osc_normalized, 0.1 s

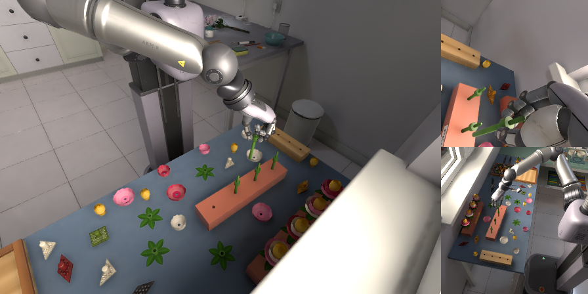R 502 -90 211, 1 1 -100, 62 78 1, 10, tips 13 28 105, 20 51 105, 5 50 106, -8 34 53. Base. Camera 723 -423 549, -51 50 -70, 66 75 6

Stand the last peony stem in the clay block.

[0.010, -0.143, 0.005, -0.005, 0.005, -0.075, 1.00, 0.000, 0.000, 0.000, 0.000, 0.000, 0.000, 0.000, 0.000, 0.000, 0.000, 0.000, 0.000, 0.000, 0.000, 0.000]
